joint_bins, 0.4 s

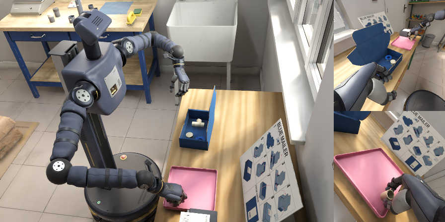R joints 48 74 -66 98 79 -38 -3, 526 -380 814, 0 0 -100, 91 42 0, 21, tips 16 31 124, 24 67 125, 6 67 125, -9 40 59, -21 40 53. L joints 18 72 -20 132 93 -61 24, 364 185 941, -33 -40 -85, -85 52 9, 32, tips 15 -23 124, 21 -70 125, 4 -71 126, -12 -71 122, -27 -73 109. Torso joints 657. Base. Camera 820 -1061 1961, -29 70 -65, 95 31 -9

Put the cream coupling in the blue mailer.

131 130 130 131 130 123 129 18 127 128 128 128 128 128 128 128 128 127 129 127 128 129 127 128 128 128 128 128 128 128 85 128 128 128 128 128 128 128 128 128 128 128 128 128 128 128 128 128 128 128
